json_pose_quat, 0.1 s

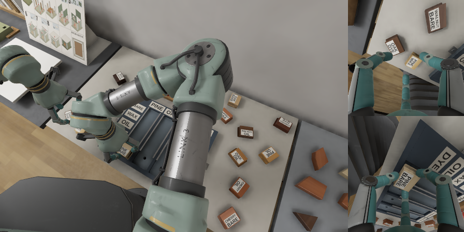R 337 -52 58, -3 -6 -100, 90 -44 0, 46, tips 0 -26 145, 30 15 147, -30 15 147. L 461 174 88, 0 0 -100, 59 -81 0, 67, tips 0 42 147, 36 -21 147, -36 -21 147. Base. Camera 163 -249 655, 46 5 -88, 6 -100 -2
{"right": {"position": [0.337, -0.052, 0.058], "rotation": [0.017, 0.847, 0.530, -0.030], "gripper": 0.046, "thumb": [0.000, -0.026, 0.145], "index": [0.030, 0.015, 0.147], "middle": [-0.030, 0.015, 0.147]}, "left": {"position": [0.461, 0.174, 0.088], "rotation": [0.001, 0.951, 0.308, -0.001], "gripper": 0.067, "thumb": [0.000, 0.042, 0.147], "index": [0.036, -0.021, 0.147], "middle": [-0.036, -0.021, 0.147]}, "base": [0.000, 0.000, 0.000]}

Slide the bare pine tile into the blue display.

{"right": {"position": [0.339, -0.051, 0.054], "rotation": [0.021, 0.845, 0.534, -0.025], "gripper": 0.031, "thumb": [0.000, -0.020, 0.143], "index": [0.012, 0.011, 0.142], "middle": [-0.013, 0.009, 0.142]}}
